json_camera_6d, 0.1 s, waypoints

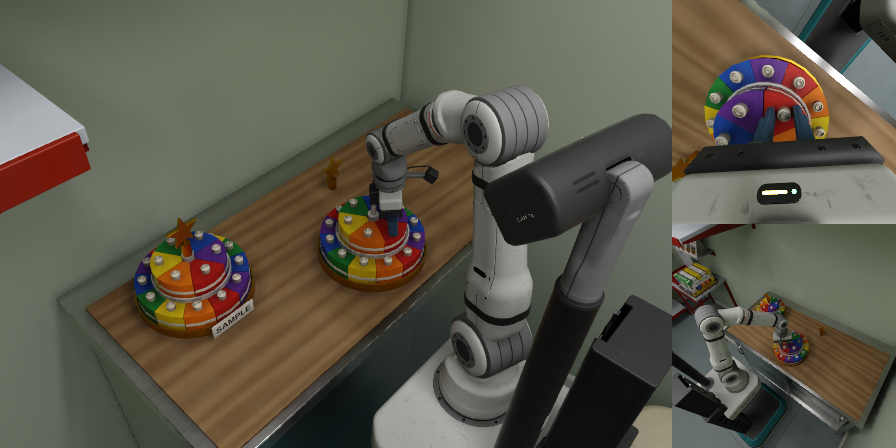R 128 4 1334, 11 73 67, -6 68 -73, 26. Base. Camera 1941, 0 -73 -68
{"arm": {"position": [0.128, 0.004, 1.334], "rotation": [0.992, -0.043, -0.121, -0.059, 0.681, -0.730], "gripper": 0.026}, "base": [0.000, 0.000, 0.000]}

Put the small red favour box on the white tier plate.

{"arm": {"position": [0.128, 0.001, 1.331], "rotation": [0.993, -0.037, -0.113, -0.059, 0.675, -0.735], "gripper": 0.026}, "base": [0.000, 0.000, -0.001]}
